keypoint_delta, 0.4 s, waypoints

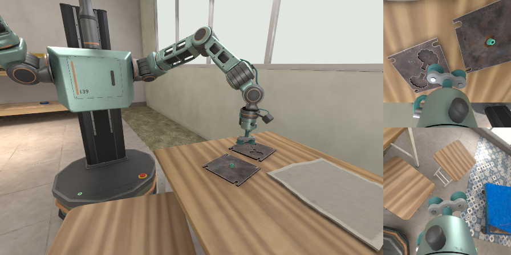R -390 85 256, 31 77 -56, -40 -43 -81, 40. L 218 276 628, 0 100 0, -99 0 -17, 40. Camera 852, 1 33 95, 100 -2 0

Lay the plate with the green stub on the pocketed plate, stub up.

R500500500 L423502423500500501500501501
